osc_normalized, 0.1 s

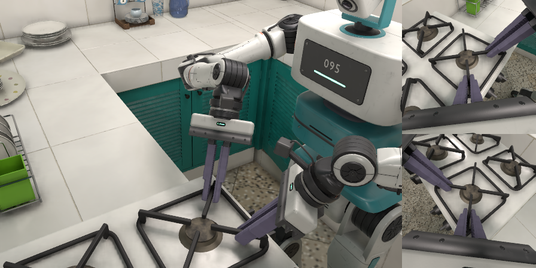R 513 61 1039, 41 40 -82, 71 -70 2, 11. L 512 180 1037, 42 -42 -81, -70 -71 0, 8. Camera 832 564 1603, -42 -71 -56, -86 50 0

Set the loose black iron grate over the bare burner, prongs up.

[0.002, 0.006, -0.002, 0.000, 0.000, 0.000, 0.44, 0.000, 0.000, 0.000, 0.000, 0.000, 0.000, 0.44]
